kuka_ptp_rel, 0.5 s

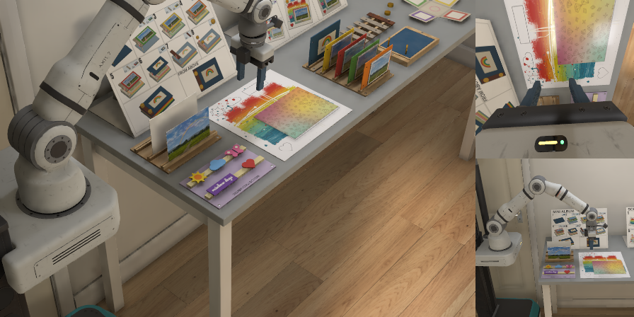R joints 2 44 83 2 54 -6, 684 -10 128, 0 3 -100, 5 -100 -3, 57. Torso joints 508. Base. Camera -566 -1176 1286, 55 53 -64, 70 -71 1

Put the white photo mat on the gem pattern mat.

PTP_REL {A1 -3.37, A2 -15.96, A3 21.68, A4 -1.00, A5 -6.07, A6 3.91}
GRIP(45.7)
